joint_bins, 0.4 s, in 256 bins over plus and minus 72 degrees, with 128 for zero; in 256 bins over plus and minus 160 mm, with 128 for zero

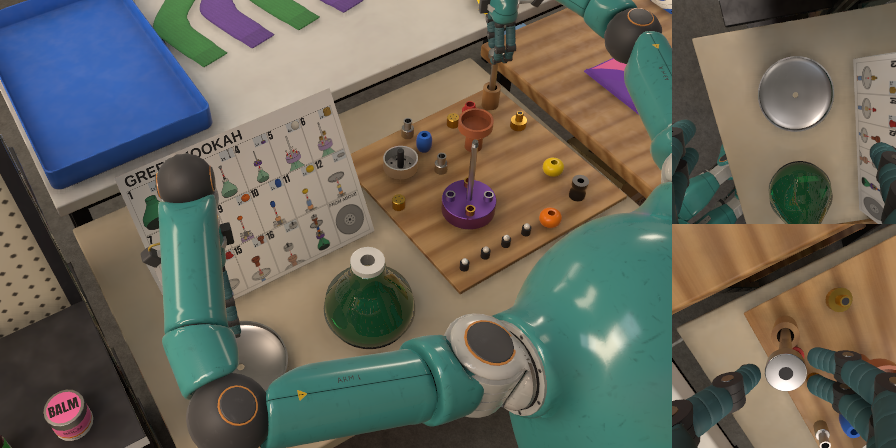R joints 113 64 -72 43 -88 96 34, 662 -419 161, 1 0 -100, -86 50 -1, 35, tips 0 -26 145, 12 26 146, -12 25 146. L joints 126 103 -75 103 -71 104 10, 453 404 274, 1 0 -100, 93 -36 0, 126, tips 0 75 145, 12 -74 147, -12 -74 147. Torso joints 349. Base. Camera -228 661 1231, 53 -37 -76, -63 -78 -5

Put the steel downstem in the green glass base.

128 128 128 128 128 128 128 22 128 132 127 128 125 128 128 125 128 128 128 128 128 128 128 128 255 128 128 128 128 128 128 128 128 128 128 128 128 128
